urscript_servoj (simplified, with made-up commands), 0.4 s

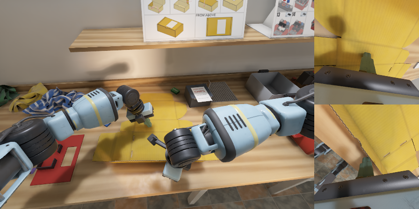R joints 105 22 -108 123 64 -78 36, 360 -56 61, 17 1 -98, 92 -36 16, 0. L joints 85 17 -77 66 79 -68 47, 575 39 15, 3 -36 -93, 4 -93 36, 0. Torso joints 453. Base. Head 0 46. Camera 165 0 570, 70 0 -71, 0 -100 0
right: servoj([1.8263, 0.3914, -1.8854, 2.1390, 1.1124, -1.3653, 0.6369])
right: rq_move(255)
left: servoj([1.4789, 0.2913, -1.3459, 1.1488, 1.3779, -1.1811, 0.8186])
left: rq_move(255)
set_torso([0.453])
set_base([0.000, 0.000, 0.0000])
set_head([-0.0009, 0.7953])

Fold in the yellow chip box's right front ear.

right: servoj([1.7552, 0.5279, -1.9085, 2.2513, 0.9351, -1.3984, 0.9282])
left: servoj([1.4640, 0.2810, -1.3574, 1.1247, 1.3776, -1.1818, 0.8069])
set_torso([0.452])
